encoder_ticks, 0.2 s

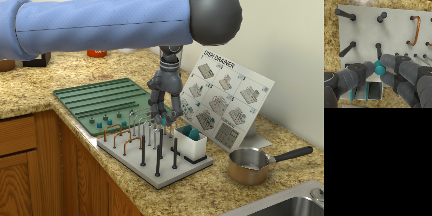R joints 117 67 -124 122 -76 5 65, 602 -439 175, 1 3 -100, 23 97 4, 7, tips 0 -16 176, 15 13 178, -15 15 178. Torso joints 844. Base. Camera -488 -1189 839, 74 52 -43, 59 -81 4
3376,2811,642,3434,1187,2101,2793,7,0,-16,176,15,13,178,-15,15,178,844,0,0,2048

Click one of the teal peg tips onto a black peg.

3379,2820,637,3446,1196,2094,2796,0,0,-10,174,15,9,176,-15,9,176,843,0,0,2048
